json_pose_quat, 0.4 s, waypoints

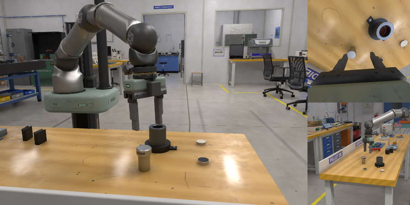R 557 493 119, 4 5 -100, -75 66 0, 70. Base. Camera 1182 603 315, -97 -14 -21, -14 99 -1
{"arm": {"position": [0.557, 0.493, 0.119], "rotation": [0.028, -0.415, 0.909, 0.012], "gripper": 0.070}, "base": [0.000, 0.000, 0.000]}

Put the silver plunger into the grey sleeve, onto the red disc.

{"arm": {"position": [0.593, 0.488, 0.097], "rotation": [0.047, -0.415, 0.908, 0.020]}}
